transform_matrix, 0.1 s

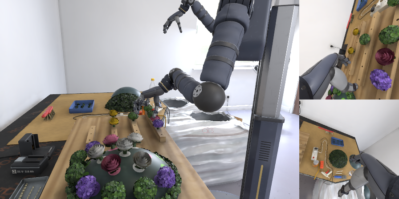R 456 -393 604, 0 0 -100, 100 0 0, 96, tips 15 -12 123, 21 106 124, 4 106 125, -13 107 122, -28 104 102. L 406 207 189, 9 44 -90, -100 2 -9, 68, tips 15 -5 124, 24 -88 126, 6 -88 126, -10 -40 66, -22 -39 60. Base. Camera 71 1004 471, 36 -90 -24, -93 -37 1
right matrix: -0.001 1.000 0.000 0.456 1.000 0.001 -0.001 -0.393 -0.001 0.000 -1.000 0.604; gripper: 0.096; thumb: 0.015 -0.012 0.123; index: 0.021 0.106 0.124; middle: 0.004 0.106 0.125; ring: -0.013 0.107 0.122; little: -0.028 0.104 0.102
left matrix: 0.023 -0.996 0.090 0.406 -0.900 0.018 0.435 0.207 -0.435 -0.092 -0.896 0.189; gripper: 0.068; thumb: 0.015 -0.005 0.124; index: 0.024 -0.088 0.126; middle: 0.006 -0.088 0.126; ring: -0.010 -0.040 0.066; little: -0.022 -0.039 0.060
base: 0.000 0.000 0.000

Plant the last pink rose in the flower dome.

right matrix: -0.001 1.000 0.000 0.456 1.000 0.001 0.000 -0.393 0.000 0.000 -1.000 0.603
left matrix: -0.010 -0.999 0.044 0.406 -0.889 0.029 0.456 0.157 -0.457 -0.034 -0.889 0.179; gripper: 0.069; index: 0.024 -0.088 0.125; middle: 0.006 -0.089 0.126; ring: -0.010 -0.041 0.066; little: -0.021 -0.039 0.059
